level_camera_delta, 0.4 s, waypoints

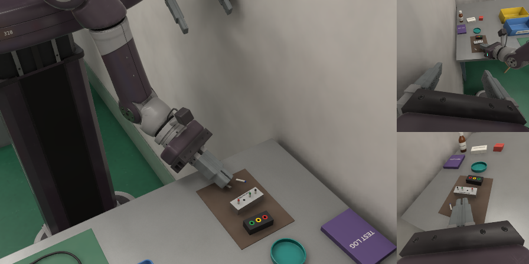R 30 618 580, 73 49 -47, -55 1 -84, 2. L 3 411 860, 42 62 -66, -90 22 -36, 94. Camera 1470, -2 65 76, 100 3 0

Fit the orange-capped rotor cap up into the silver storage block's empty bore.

R510477488520514518498 L500500500500500500500
